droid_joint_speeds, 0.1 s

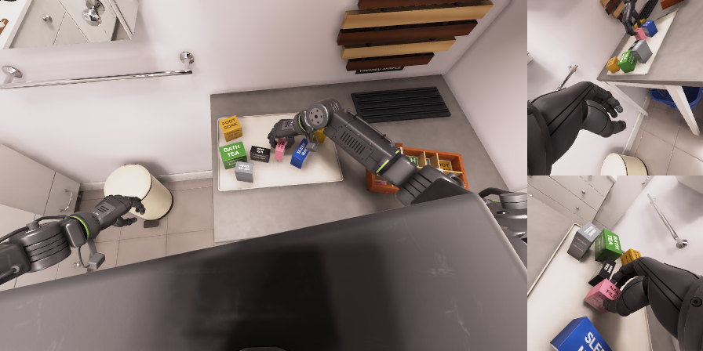R joints 21 33 -37 88 62 -57 -41, 484 -145 87, 0 0 -100, 46 89 0, 22, tips 12 22 104, 20 57 105, 5 57 105, -8 34 51, -18 33 46. L joints 4 88 -58 125 2 -12 57, 323 284 140, 8 -6 -99, -78 61 -10, 12, tips 13 -26 105, 20 -52 105, 6 -51 105, -9 -34 56, -18 -33 50. Torso joints 882. Base. Head -12 66. Camera 111 -11 729, 40 -8 -91, -20 -98 0

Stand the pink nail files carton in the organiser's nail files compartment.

[-0.15, 0.33, 0.23, 0.64, -0.05, -0.14, 0.56, 0.91, 0.000, 0.000, 0.000, 0.000, 0.000, 0.000, 0.000, 0.000, 0.000, 0.000, 0.000, 0.000, 0.000, 0.000, 0.000, 0.00, 0.00, 0.00, 0.00, 0.00, 0.00, 0.00, 0.85, 0.000, 0.000, 0.000, 0.000, 0.000, 0.000, 0.000, 0.000, 0.000, 0.000, 0.000, 0.000, 0.000, 0.000, 0.000, 0.000, 0.000, 0.000, 0.00, 0.00, 0.00]
